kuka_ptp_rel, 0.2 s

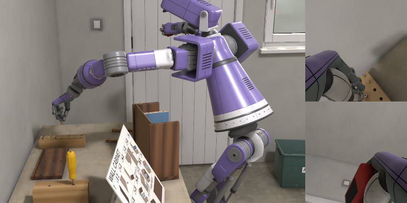R joints 69 59 -21 130 23 -76 -20, 557 -324 453, 67 -66 -34, 73 66 16, 33, tips -3 21 121, 21 65 124, 4 74 126, -16 67 122. L joints 118 65 -117 83 52 -49 77, 577 469 143, 3 3 -100, -80 -59 -4, 0, tips 15 -40 124, 24 -52 126, 6 -51 125, -10 -40 61. Torso joints 447. Base. Camera -934 1619 791, 61 -73 -29, -77 -64 -1

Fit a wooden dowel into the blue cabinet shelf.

R: GRIP(17.8)
L: PTP_REL {A1 4.08, A2 8.47, A3 0.92, A4 10.58, A5 0.30, A6 -0.88, A7 -8.91}
